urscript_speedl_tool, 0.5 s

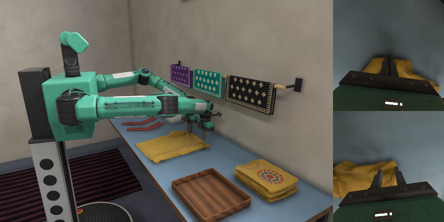R 223 581 1220, 4 100 3, 46 1 -89, 35. L 145 613 1420, 0 100 0, 73 0 -68, 3. Base. Camera 637, -1 31 95, 100 3 0

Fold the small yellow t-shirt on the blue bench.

speedl(in_tool([-0.004, 0.000, 0.052, 0.01, -0.06, 0.00]), a=5) # right
rq_move(174) # right
speedl(in_tool([0.000, 0.000, 0.000, 0.00, 0.00, 0.00]), a=5) # left
rq_move(254) # left
set_base([0.000, 0.000, 0.000])
